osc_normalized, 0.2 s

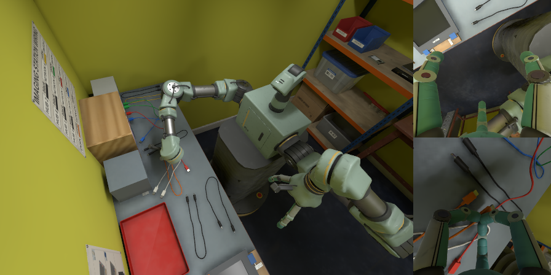R 488 -168 837, -9 -53 -84, -92 -27 27, 2, tips 0 -11 132, 3 2 131, -10 6 131. L 270 336 1125, 0 0 -100, 0 -100 0, 142, tips 0 82 147, 71 -41 147, -71 -41 147. Base. Camera 630 328 1714, -34 -45 -82, -86 49 9

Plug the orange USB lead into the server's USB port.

[0.001, 0.000, 0.008, 0.000, 0.000, 0.000, 1.00, 0.000, 0.006, 0.000, 0.000, 0.000, 0.000, 0.000, 0.000, 0.000, 0.000, 0.000, 0.000, 0.000, 0.000, 0.000, -1.00, 0.000, 0.000, 0.000, 0.000, 0.000, 0.000, 0.000, 0.000, 0.000, 0.000, 0.000, 0.000]
